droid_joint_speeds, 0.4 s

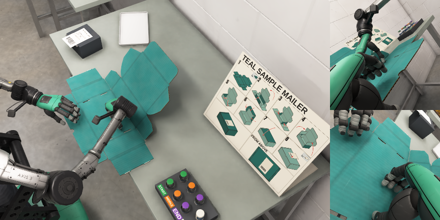R joints 41 25 -46 80 74 -72 -60, 479 -54 837, 2 0 -100, 1 100 0, 54, tips 15 13 125, 21 80 125, 4 83 125, -12 81 122, -27 83 109. L joints -12 50 -38 119 -34 2 59, 321 45 829, 39 -47 -79, -51 61 -61, 68, tips 15 -5 125, 21 -88 126, 4 -88 126, -13 -88 121, -27 -90 109. Torso joints 317. Base. Camera 244 -849 1947, 30 53 -79, 86 -51 -1

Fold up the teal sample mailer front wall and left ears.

[0.00, 0.00, 0.00, 0.00, 0.00, 0.00, 0.00, 0.60, 0.000, 0.000, 0.000, 0.000, 0.004, -0.002, 0.000, -0.006, 0.000, 0.000, 0.000, 0.000, 0.000, 0.000, 0.000, 0.08, 0.03, -0.01, 0.18, 0.08, -0.27, 0.03, 0.29, 0.000, 0.000, 0.000, 0.000, 0.000, 0.000, 0.000, 0.000, 0.000, 0.000, 0.000, 0.000, 0.000, 0.000, 0.000, 0.000, 0.000, 0.000, 0.000]
